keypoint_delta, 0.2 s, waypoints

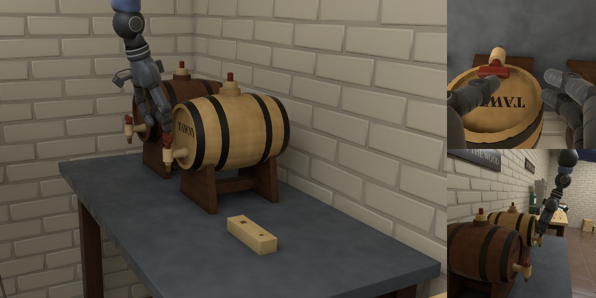R -162 294 1357, 25 95 19, -49 -5 87, 58, tips 0 -41 176, 15 40 178, -15 39 178. Camera 521, 0 26 97, 100 -1 0

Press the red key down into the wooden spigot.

R500508499501500497497499505t500500500i500500500m500500500
